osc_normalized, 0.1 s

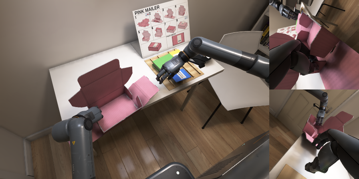R 553 -173 866, 12 27 -96, -5 96 27, 56, tips 17 10 124, 27 83 125, 6 83 125, -13 40 67. L 549 252 824, 54 6 -84, -10 99 0, 0, tips 17 -40 124, 24 -53 125, 6 -54 123, -13 -54 120. Base. Camera 167 225 1501, 52 -28 -81, -48 -88 0

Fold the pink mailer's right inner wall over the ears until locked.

[0.001, 0.015, -0.071, 0.057, 0.000, 0.006, -0.17, 0.000, 0.000, 0.000, 0.000, 0.000, 0.000, 0.000, 0.000, 0.000, 0.000, 0.000, 0.000, 0.000, 0.000, 0.000, 0.000, 0.000, 0.000, 1.00, 0.000, 0.000, 0.000, 0.000, 0.000, 0.000, 0.000, 0.000, 0.000, 0.000, 0.000, 0.000, 0.000, 0.000, 0.000]
